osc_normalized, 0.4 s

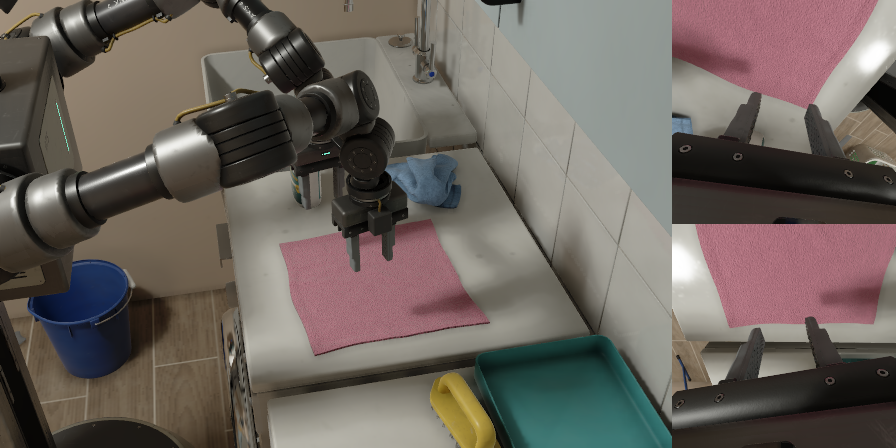R 604 -169 139, 2 -1 -100, 97 25 2, 48. L 556 22 132, -1 0 -100, -97 -22 1, 51. Base. Camera 381 -1180 995, 13 79 -61, 98 -18 -3

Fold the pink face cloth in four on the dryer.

[0.163, -0.120, -0.191, 0.021, 0.032, -0.278, 0.09, 0.368, -0.029, -0.165, -0.005, 0.003, -0.237, 0.07, 0.000, 0.000, 0.000]
